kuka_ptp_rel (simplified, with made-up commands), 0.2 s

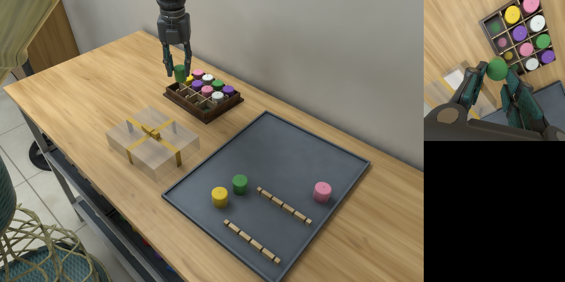R joints 138 18 41 104 -45 -60 -1, 703 -35 171, -1 0 -100, 80 -60 0, 36. Torso joints 540. Base. Camera 307 -778 675, 40 60 -69, 81 -58 -3

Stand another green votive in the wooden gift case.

PTP_REL {A1 -2.39, A2 -4.05, A3 1.46, A4 -3.70, A5 1.07, A6 0.17, A7 1.03}
GRIP(26.5)
SET_torso({t1 -1.4})
